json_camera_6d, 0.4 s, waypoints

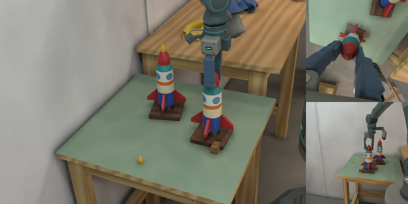R 186 -74 1235, 8 84 54, 38 -52 76, 40. Base. Camera 823, -7 -84 -54
{"arm": {"position": [0.186, -0.074, 1.235], "rotation": [-0.920, -0.145, 0.364, 0.384, -0.523, 0.761], "gripper": 0.040}, "base": [0.000, 0.000, 0.000]}

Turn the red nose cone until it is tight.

{"arm": {"position": [0.191, -0.073, 1.231], "rotation": [-0.731, -0.317, 0.604, 0.678, -0.440, 0.589], "gripper": 0.032}, "base": [0.000, 0.000, 0.000]}
